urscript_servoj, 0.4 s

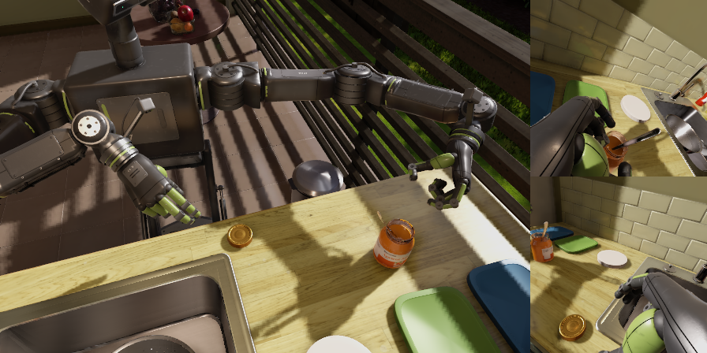R joints 91 23 -74 132 -127 76 -80, 349 98 146, -1 49 -87, 93 33 18, 74, tips 15 2 124, 24 91 125, 6 92 125, -10 40 66, -21 39 60. L joints 81 85 -71 47 149 -87 -5, 423 565 168, 7 -89 -44, -99 -11 6, 32, tips 15 -14 109, 15 -79 109, 6 -44 75, -10 -40 66, -21 -39 60. Torso joints 370. Camera 828 182 706, -68 12 -73, 18 98 -1
servoj([1.5886, 0.3938, -1.2930, 2.3026, -2.2098, 1.3322, -1.4031]) # right
rq_move(57) # right
set_thumb([0.015, 0.002, 0.124]) # right
set_index([0.024, 0.091, 0.125]) # right
set_middle([0.006, 0.092, 0.125]) # right
set_ring([-0.010, 0.040, 0.066]) # right
set_little([-0.021, 0.039, 0.060]) # right
servoj([1.4194, 1.4805, -1.2367, 0.8169, 2.5935, -1.5143, -0.0865]) # left
rq_move(169) # left
set_thumb([0.015, -0.014, 0.109]) # left
set_index([0.015, -0.079, 0.109]) # left
set_middle([0.006, -0.044, 0.075]) # left
set_ring([-0.010, -0.040, 0.066]) # left
set_little([-0.021, -0.039, 0.060]) # left
set_torso([0.370])

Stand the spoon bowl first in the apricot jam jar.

servoj([1.5860, 0.3953, -1.2951, 2.2997, -2.2118, 1.3291, -1.4060]) # right
rq_move(58) # right
servoj([1.3791, 1.8459, -1.3019, 1.2544, 2.7068, -1.2657, 0.0024]) # left
set_middle([0.006, -0.044, 0.074]) # left
